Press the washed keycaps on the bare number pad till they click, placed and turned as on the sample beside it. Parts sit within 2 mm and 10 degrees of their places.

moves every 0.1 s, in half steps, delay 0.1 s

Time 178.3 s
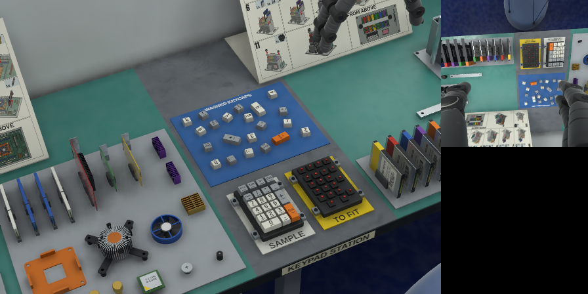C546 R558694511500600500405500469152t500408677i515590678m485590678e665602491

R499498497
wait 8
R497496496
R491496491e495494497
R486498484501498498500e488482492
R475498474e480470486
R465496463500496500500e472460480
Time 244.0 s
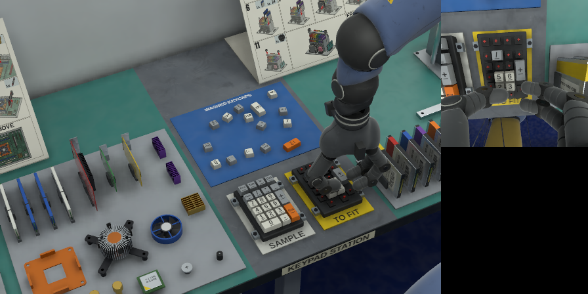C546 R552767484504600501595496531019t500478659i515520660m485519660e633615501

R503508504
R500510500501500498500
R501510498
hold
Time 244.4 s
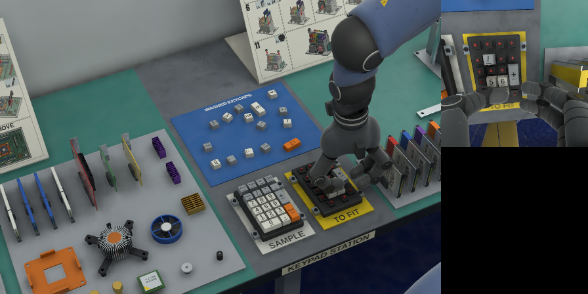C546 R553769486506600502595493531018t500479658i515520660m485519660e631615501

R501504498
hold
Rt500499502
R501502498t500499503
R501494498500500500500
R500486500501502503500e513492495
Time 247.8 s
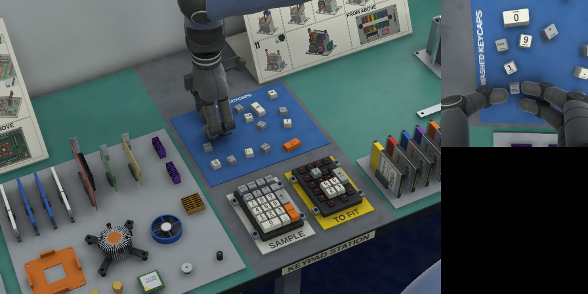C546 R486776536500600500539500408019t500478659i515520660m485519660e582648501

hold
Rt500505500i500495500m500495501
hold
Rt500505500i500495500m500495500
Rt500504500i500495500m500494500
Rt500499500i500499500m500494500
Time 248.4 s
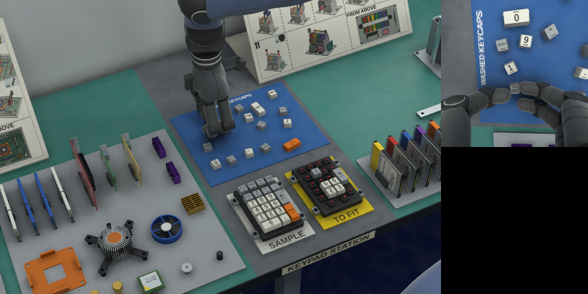C546 R486776536500600500539500408010t500483659i515516661m485515660e582648501

hold
Rt500501499i500498499m500499499
Rt500503499i500497499m500499499
Rt500505498i500496498m500498498
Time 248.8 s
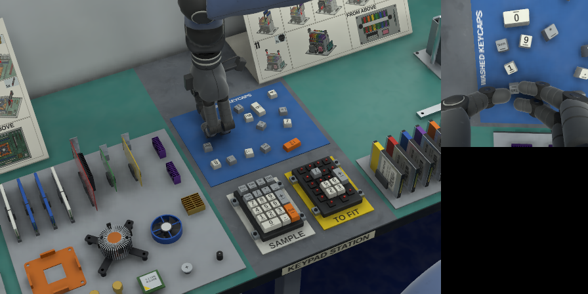C546 R486775536500600500539500408006t500483659i515515661m485509659e582648501

hold
Ri500495498
R499494497
R499488497
R500480496i500494497
R499472493
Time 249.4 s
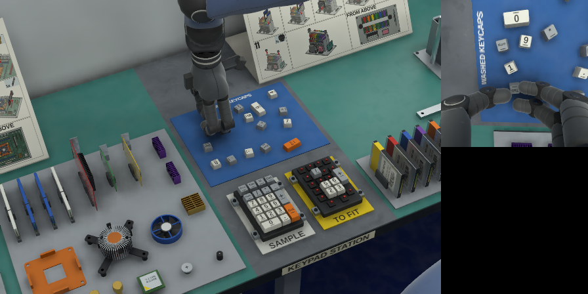C546 R486774536500600500539500408006t500483659i515515661m485508659e583647501

R504466491500504500500
R513464486501512498500
R531468477501530498500
R552476463500550500500
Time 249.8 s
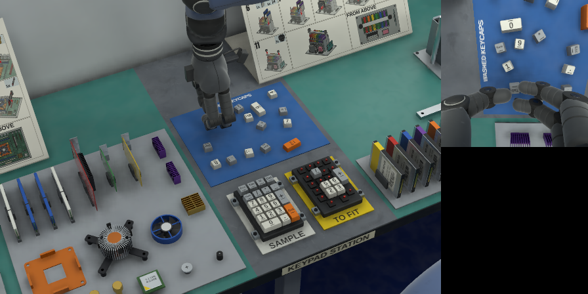C546 R487768534500600501535501406006t500483659i515515661m485508659e585644502

R570486452497566501500e582506527
R582496447498578499500
R586500442498582499500
R586500442498582499500
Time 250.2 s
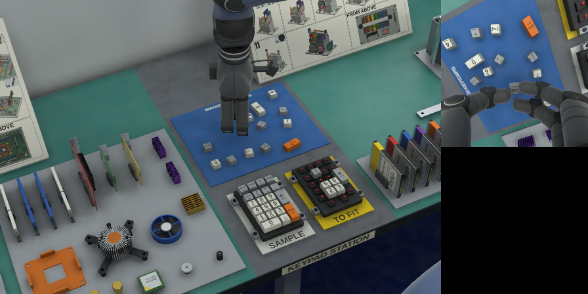C546 R502765525500600501487501401006t500483659i515515661m485508659e604643507

R587498440498584499500e591526518
R581496440498582499500e585520513
R577496440498580499500e576514508
R569500445496574498500e555478498
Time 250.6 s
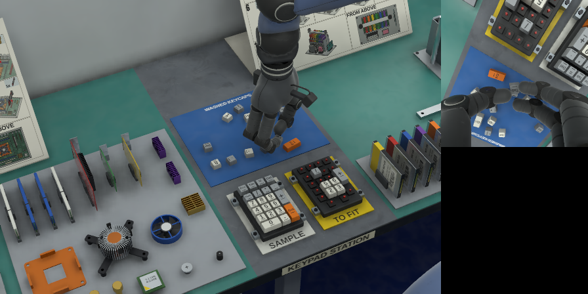C546 R520765513499600502431501427006t500483659i515515661m485508659e625648512

R559502453496562498500e538450490
R542502465498546499500e526470493
R524502478498528499500e521496499
R509500491e506506501
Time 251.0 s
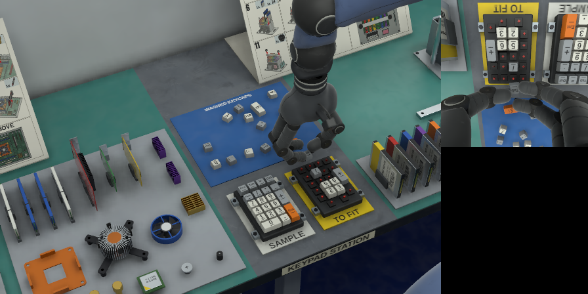C546 R534765503500600501405500469006t500483659i515515661m485508659e636641511

R502498496498502499500
hold
R499498497
R499498497
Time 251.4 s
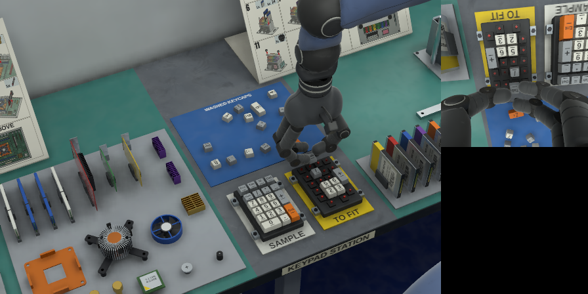C546 R535766503500600500404500472006t500483659i515515661m485508659e636642511

R497504496
R498510495
R497510496
R497508496
R497510496
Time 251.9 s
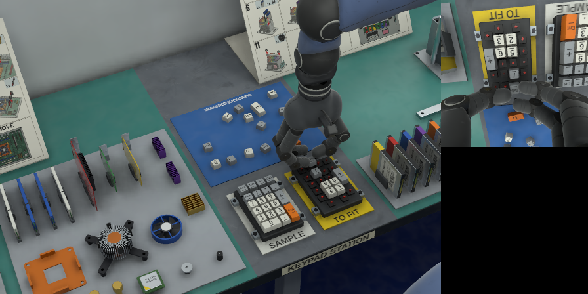C546 R535768502500600500404500472006t500483659i515515661m485508659e636643511

R498510495
R497506496
hold
hold
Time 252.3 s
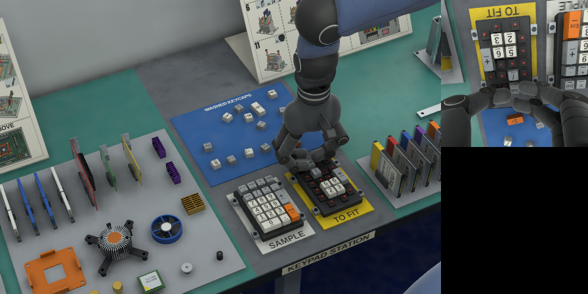C546 R535770502500600500404500472006t500483659i515515661m485508659e635645512

R497504496
R497508496
hold
hold
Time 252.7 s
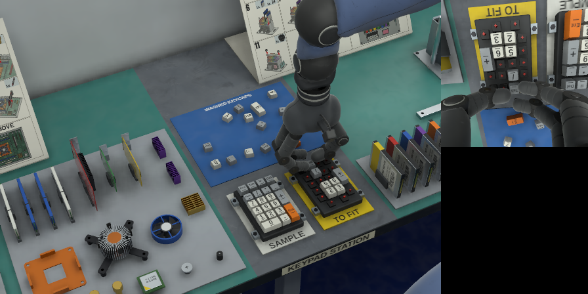C546 R535770502500600500404500472006t500483659i515515660m485508659e635645512

Rt500502499i500497499
R499502497t500501500i500500501
Rt500499500i500502500m500502500
R499500497t500497500i500503500m500503500
R499496497t500495500i500505500m500505500
R497488496m500509501
R499478497t500498500m500508501
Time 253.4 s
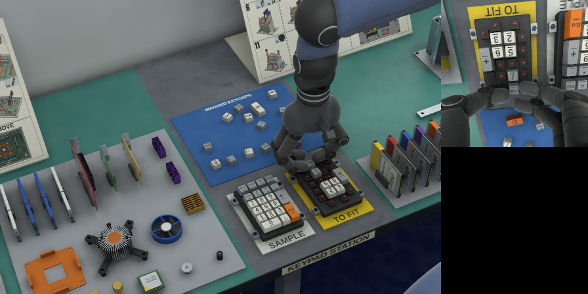C546 R535770502500600500404500472012t500480659i515517660m485511659e635645512

R499476497m500506501
R499482497t500501500m500503501
hold
hold
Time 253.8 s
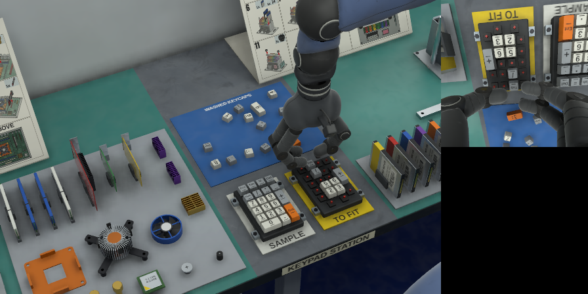C546 R535766502500600500404500472018t500478659i515520660m485519660e636643511

Rm500501500
R498498499
R489494508500504500500
R477490520500512500500e479496498
R456488536501524498500e456476494
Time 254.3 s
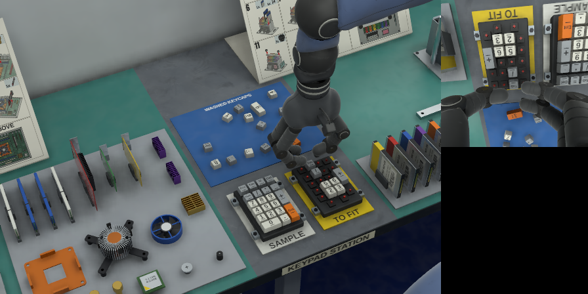C546 R533766504500600500403500474018t500479659i515520660m485519660e634642511

R437488551501534498500e433476491
R422496568502544501500e427500495
R415506578502550501500e420526499
R411514586502550501500e410540498
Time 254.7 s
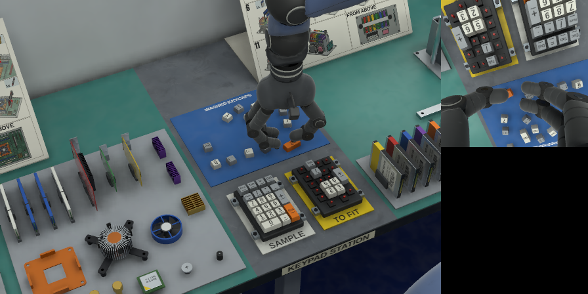C546 R521765514501600500400501498018t500479659i515520660m485520660e622639510

R411516586502550501500e407544494
R417518577504546502500
R428520565504540502500
R450518547504528502500
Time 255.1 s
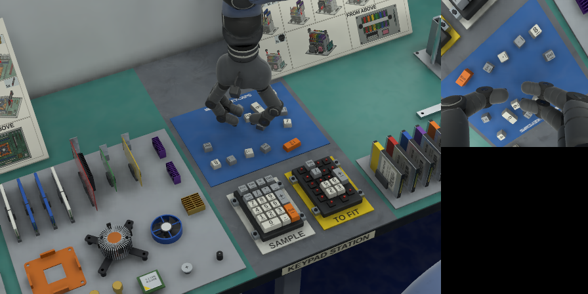C546 R501768533501600499406501535018t500479659i515520660m485520660e602648508

R469512527504516502500
R486504511
hold
hold
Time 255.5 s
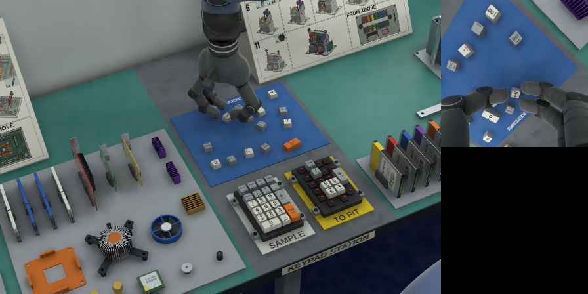C546 R493772540500600499412501548018t500479659i515520661m485520660e593653506

hold
R496506498501502498500
R494512499501504498500
R493516501
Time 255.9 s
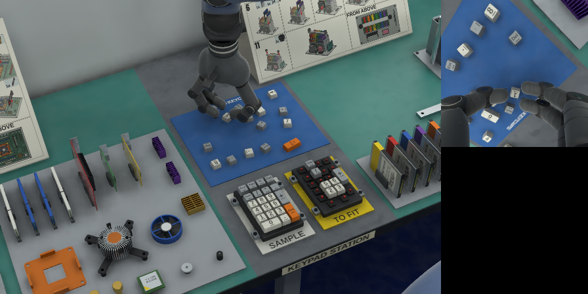C546 R493772540501600500412501548018t500479659i515520661m485520660e592654506

R497516501
R500510500
hold
hold
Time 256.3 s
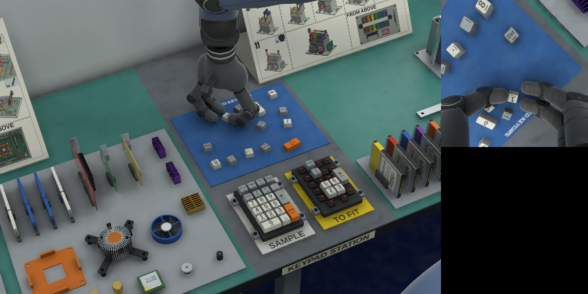C546 R493776541501600500413501549018t500479659i515520661m485520660e591656506

hold
Rt500505500i500494500m500495500
hold
Rt500505500m500495500
Rt500504500i500494499m500495500
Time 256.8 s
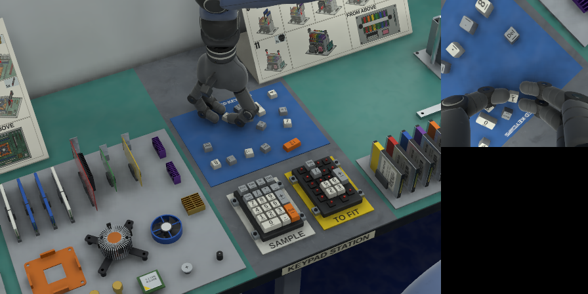C546 R493776541501600500413501549012t500482659i515516661m485516660e591656506

Rt500499500i500494500m500499500
hold
Rt500500499i500498500m500498499
Rt500503499i500500499m500497499
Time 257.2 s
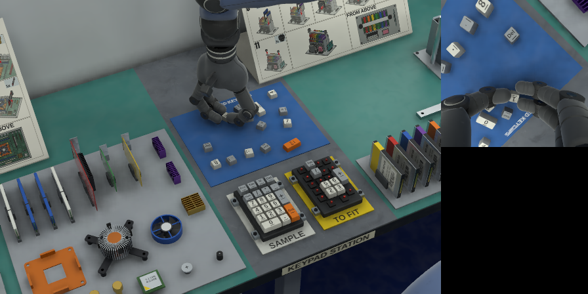C546 R493776541501600500413501549007t500482659i515509660m485515661e591656506

Rt500505498i500499498m500496498
hold
Rm500495498
R499494497
R499486497
R499478497
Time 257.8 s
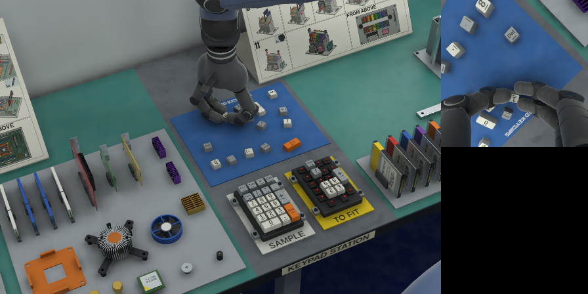C546 R493775541501600500413501549006t500483659i515509659m485516661e591656506

R499470497e497486496
R504464491500498500500e504478497
R512462484500492500500e515476501
R523470467500484500500e527478504
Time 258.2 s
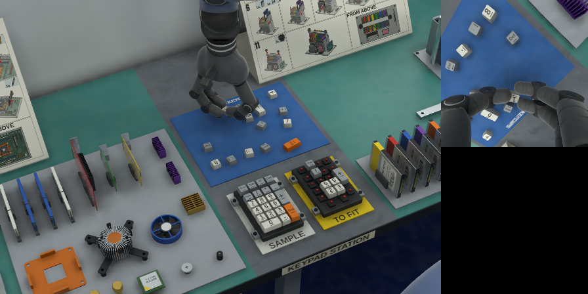C546 R494769540501600500412500548006t500484659i515509659m485516661e594650506

R536478444500472500500e547474508
R551486425498462499500e560474509
R564492411498456499500e566476510
R568498407498454499500e567480509
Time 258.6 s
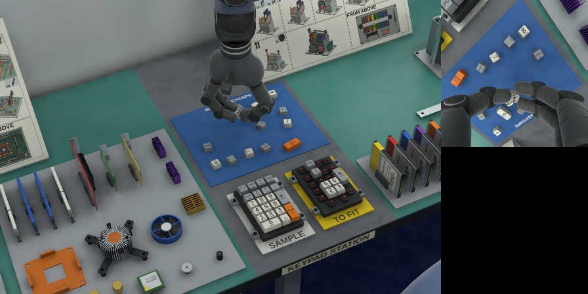C546 R501765530500600501405500530006t500484659i515509659m485516661e604645508

R568498402498452499500e566480506
R569498400498450499500e559480502
R569496400496450498500e553484501
R571500401496452498500e553486501
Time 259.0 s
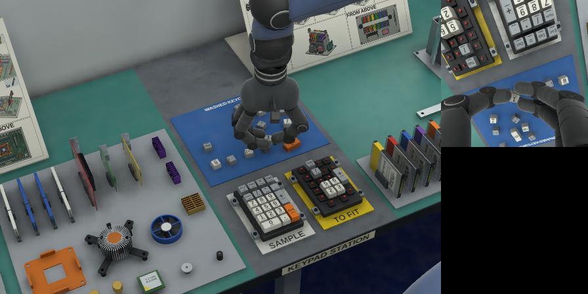C546 R519765506500600502401500489006t500484659i515508659m485516661e622638509

R574502405496452498500e549488500
R569504409499454497500e543490499
R556504418499460497500e531494500
R541504435496468498500e522498500
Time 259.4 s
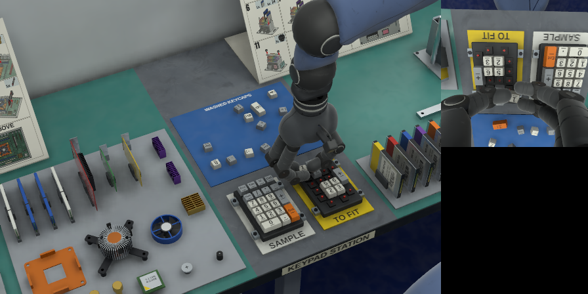C546 R533765488500600502409500459006t500484659i515508659m485516661e630635509

R526502457496478498500
R514502476498488499500
hold
R500498496499500497500
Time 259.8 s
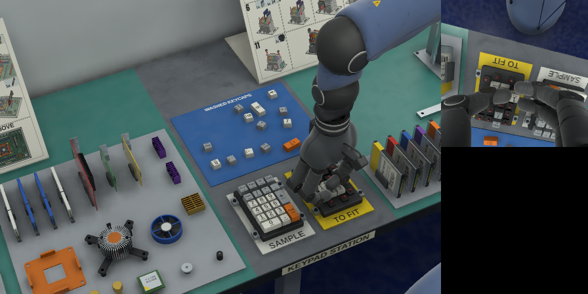C546 R540766478500600501418500443006t500484659i515508659m485516661e633634509

hold
hold
R498502499500504500500
R498506499500508500500
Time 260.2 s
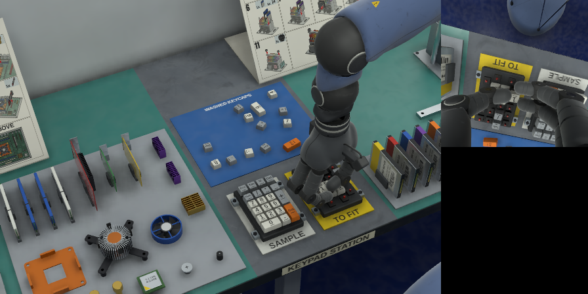C546 R541766478501600500418501443006t500484659i515508659m485516661e633634509

R499508497
R499508497
R497508496
R497508496
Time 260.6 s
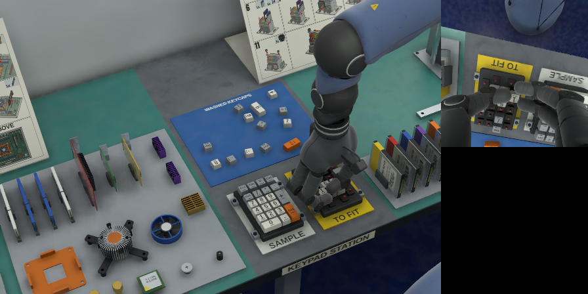C546 R541768478501600500416501446006t500484659i515508659m485516661e632636509

hold
Rm500493496
hold
hold
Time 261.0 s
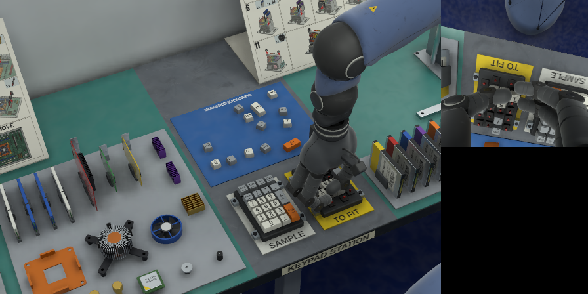C546 R540769478501600500416501446006t500484658i515508659m485516661e632636509

Rt500502500m500497498
R499502497t500501500m500500501
R499500497t500498500i500502500m500502500
R499498497t500497500i500503500m500503500
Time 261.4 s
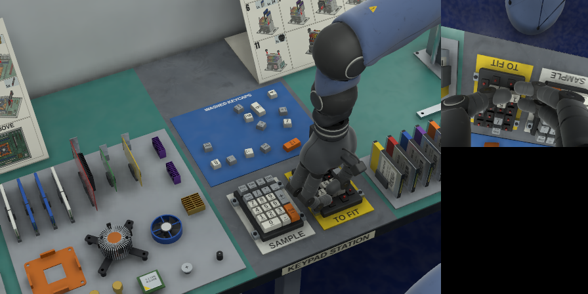C546 R541769478501600501416501446006t500484658i515508659m485516661e632636509

R499494497t500495500i500505500m500504499
R500490496t500494501i500509501
R500486496t500497500
R500486496i500506501
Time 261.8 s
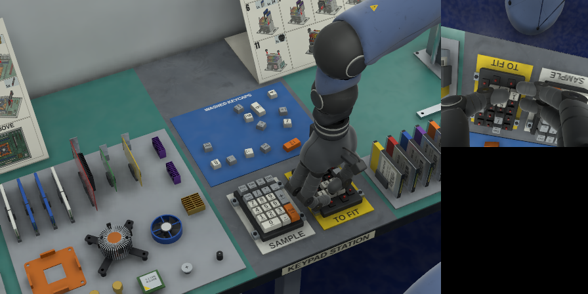C546 R541768478501600500416501446015t500479658i515513659m485520661e632636509

R499490497t500501500m500500499
hold
hold
hold
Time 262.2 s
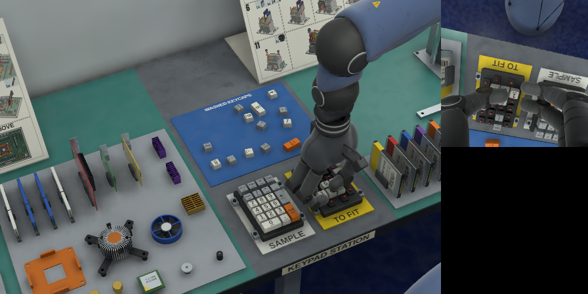C546 R541767478501600500416501446018t500479658i515519660m485520660e633635509

R480496495496500507500
R464498491494500513500
R474504494496500509500e511516505
R489508499
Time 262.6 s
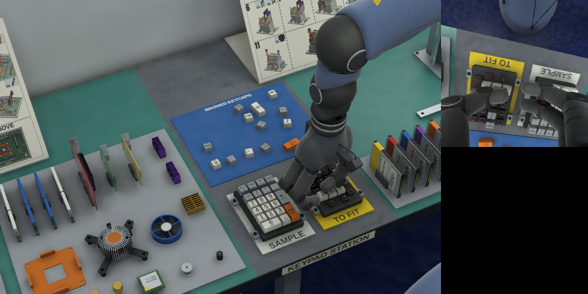C546 R536767477495600497416494446018t500479658i515519660m485520660e634637510

R497510501
R499510497
R499506497
Rt500499501
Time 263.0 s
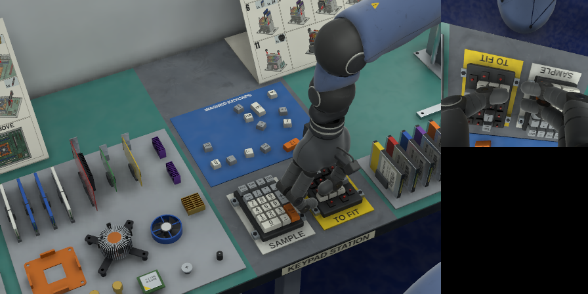C546 R536769477495600497416494446018t500480657i515519660m485520660e634638510

hold
Rt500499502
R499500497
R500492496501500498500t500499503
R499482497502500496500
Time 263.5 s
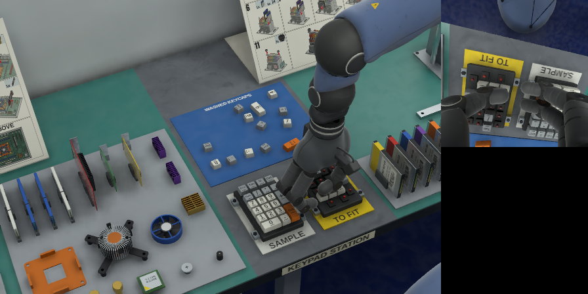C546 R536769477495600497416494446018t500479658i515519660m485520660e634638510

R494476508503500495500t500499501
R487476522504500493500t500500499
R474484548503500495500
R463492571503502495500e470494497
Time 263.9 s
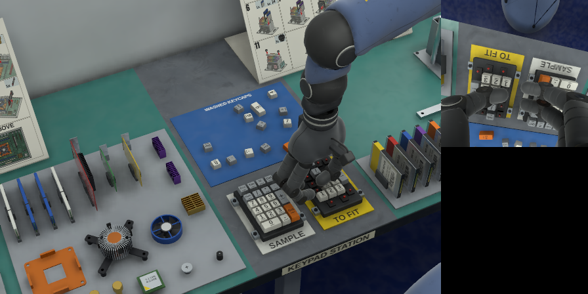C546 R534765481499600499416499446019t500478659i515519660m485520660e631635509

R454500589e463500498
R445500602e464506500
R445500607e464508500
R449498609504502502500e458514499
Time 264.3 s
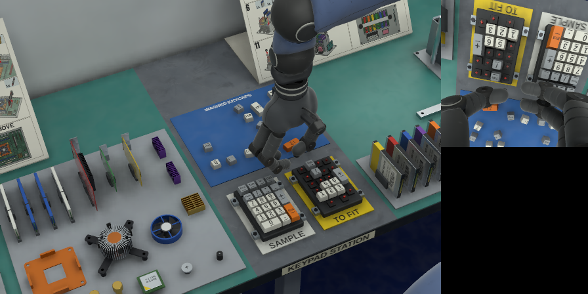C546 R522765505501600499416500446019t500479659i515519660m485520660e621635508

R449498609e452516499
R448500610e445520498
R445510611e433528496
R447520608502502501500e425534494
